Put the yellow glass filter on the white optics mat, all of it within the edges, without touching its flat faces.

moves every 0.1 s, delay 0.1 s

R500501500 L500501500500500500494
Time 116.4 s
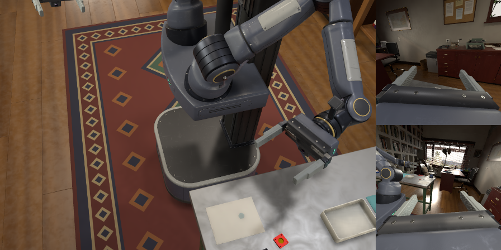C554 R406654467545507411413479455110e439609548 L546660341417507445446514583110e589623443

L500503499501498500500
L501506497503495499484
L502510494506491499500
L503514491509488499487
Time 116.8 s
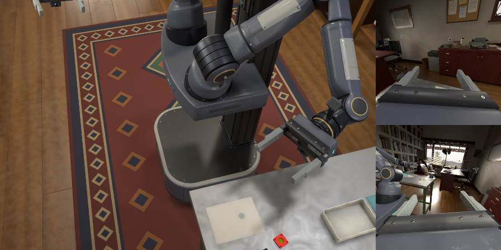C554 R406654466545507411413479455110e439609547 L546662339421511440441511580094e587621444

L503517490510485498500
L503517490510485498489
L504517491510485498500
L504518491510485498489
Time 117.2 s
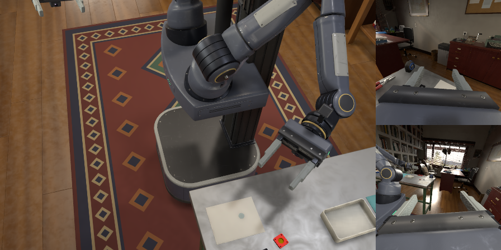C554 R406654466545507411413479455110e439609547 L547669335436523426425502566072e583615444

L504518491510485498500
L504518491510485498489
L504517492510485499500
L504517493510485498489
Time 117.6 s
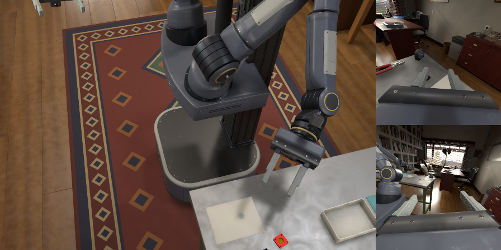C554 R406654466545507411413479455110e439609547 L549676331454536418412495547050e580612443

L504517493510485498500
L505518493511485498489
L505519493511485498500
L504518494510485498495
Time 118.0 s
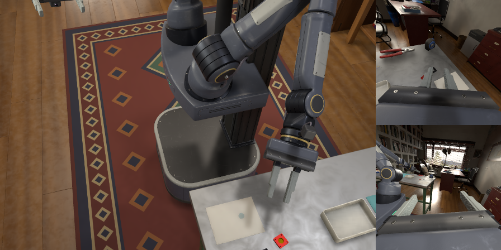C554 R406654466545507411413479455110e439609547 L551683327474550417404492525028e582613440

L504519495510485499500
L505519496510485498500
L504518496510485498500
L504518496510485498500
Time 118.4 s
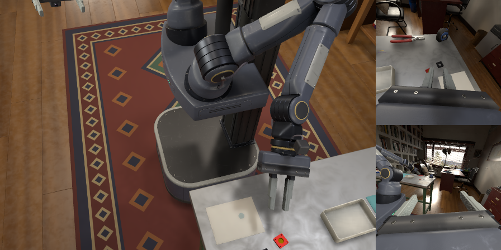C554 R406654466545507411413479455110e439609547 L552691325494562422400492502023e590624434

L505518497511485498500
L505518497511484498500
L504517498509486498500
L503514499508488498500
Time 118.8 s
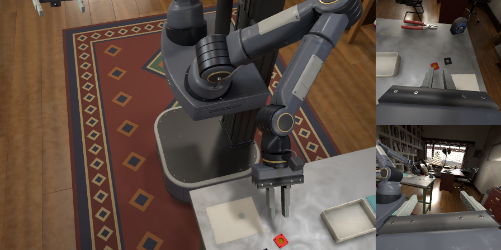C554 R406654466545507411413479455110e439609547 L554698324512573433402497480023e586619420

L503511501506491499500e491494481
L502508501504494499500e495498488
hold
L501502500501499500500
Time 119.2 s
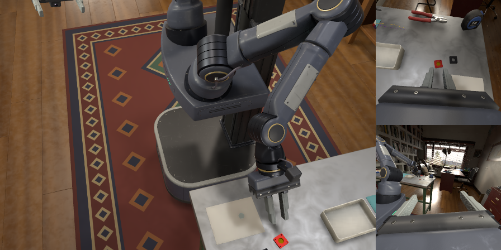C554 R406654466545507411413479455110e439609548 L555701323519577439405500470023e584618414

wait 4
L500501501
L500502501
hold
L500502501
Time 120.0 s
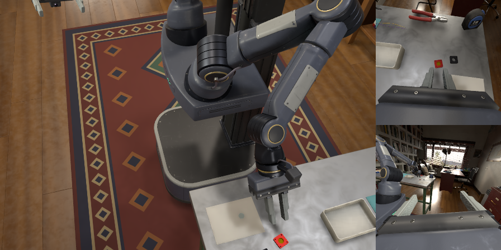C554 R406654466545507411413479455110e439609548 L555701324519577440405500470023e584618414

hold
hold
L502503496505500501500
L504505492509499503500
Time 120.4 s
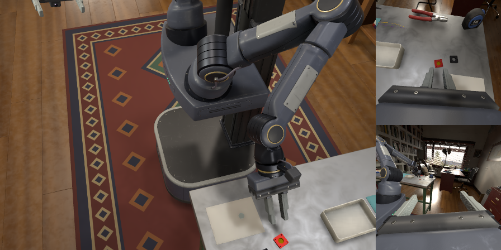C554 R406654466545507411413479455110e439609548 L555702323519579442405500469023e583618413

L504506490512499504500
L503507490514500505500
L503508491515500505500
L503509492516500505500
